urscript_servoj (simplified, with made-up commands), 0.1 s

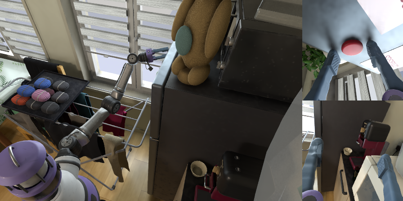R joints 64 63 5 115 -69 73 7, 380 -296 1486, 62 78 -8, 78 -62 -2, 100. L joints 96 51 -6 42 68 -54 27, 616 695 1549, 98 1 19, 17 39 -90, 51. Torso joints 313. Camera 411 -286 2152, 9 69 -72, 100 -9 3
right: servoj([1.1196, 1.0994, 0.0849, 2.0148, -1.2099, 1.2764, 0.1217])
right: rq_move(0)
left: servoj([1.6810, 0.8834, -0.1113, 0.7339, 1.1851, -0.9489, 0.4659])
left: rq_move(125)
set_torso([0.313])

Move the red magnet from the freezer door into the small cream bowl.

right: servoj([1.1182, 1.0986, 0.0851, 2.0137, -1.2102, 1.2766, 0.1202])
left: servoj([1.6821, 0.8798, -0.1113, 0.7297, 1.1860, -0.9450, 0.4621])
left: rq_move(176)
